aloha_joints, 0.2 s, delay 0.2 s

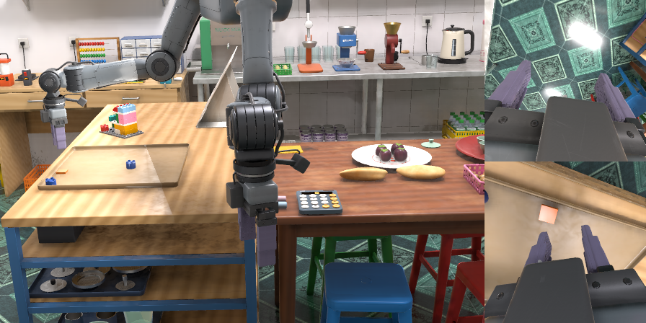R joints 18 7 20 68 -9 -88 -24, 512 -420 945, 0 0 -100, 19 -98 0, 46. L joints 6 22 67 81 12 -104 -80, 203 737 1051, 0 0 -100, 0 -100 0, 94. Torso joints 662. Base. Camera 494 1680 1527, -26 -91 -31, -96 29 -3
[0.107, 0.384, 1.165, 1.412, 0.207, -1.812, -1.396, 1.00, 0.320, 0.127, 0.350, 1.195, -0.150, -1.535, -0.413, 0.48, 0.662, 0.000, 0.000, 0.000]

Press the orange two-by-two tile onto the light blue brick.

[0.107, 0.385, 1.165, 1.411, 0.207, -1.812, -1.396, 1.00, 0.316, 0.100, 0.298, 1.184, 0.014, -1.511, -0.215, 0.48, 0.662, 0.000, 0.000, 0.000]
